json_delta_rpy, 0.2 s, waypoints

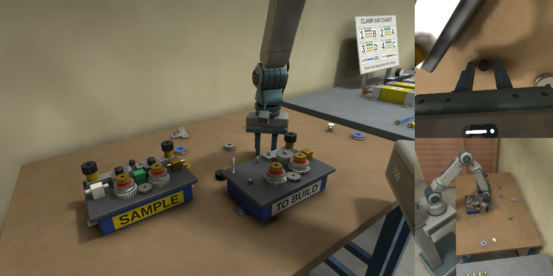R 433 -223 19, -1 0 -100, 99 13 -1, 31. Base. Camera 345 397 359, 36 -83 -42, -92 -38 -5

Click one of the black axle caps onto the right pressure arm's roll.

{"arm": {"position": {"x": 0.0, "y": 0.2, "z": -4.2}, "rotation": {"roll": 0.0, "pitch": -0.1, "yaw": 0.0}}, "base": {"forward": 0.1, "left": 0.0, "turn_left": 0.0}}
